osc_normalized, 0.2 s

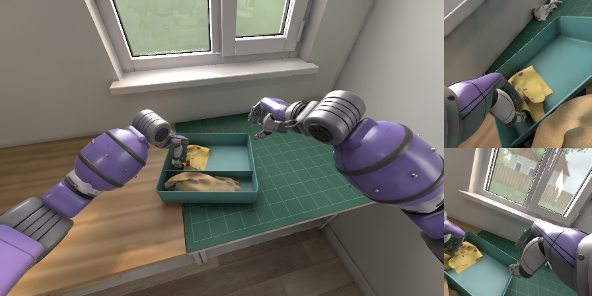R 557 -79 213, 27 32 -91, 92 19 34, 39, tips 15 20 124, 21 74 126, 4 74 125, -13 74 122. L 565 168 43, -17 2 -99, -98 11 17, 20, tips 15 -29 124, 21 -64 125, 4 -65 125, -13 -64 122. Base. Head 2 45. Camera 168 3 515, 71 3 -71, 4 -100 0

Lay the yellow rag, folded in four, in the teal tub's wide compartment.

[0.000, 0.000, 0.000, 0.000, 0.000, 0.000, 0.17, 0.000, 0.000, 0.000, 0.000, 0.000, 0.000, 0.000, 0.000, 0.000, 0.000, 0.000, 0.000, 0.000, 0.007, 0.044, -0.020, -0.007, 0.000, 0.57, 0.000, 0.000, 0.000, 0.000, 0.000, 0.000, 0.000, 0.000, 0.000, 0.000, 0.000, 0.000, 0.000, 0.000, 0.000, 0.000, 0.000]
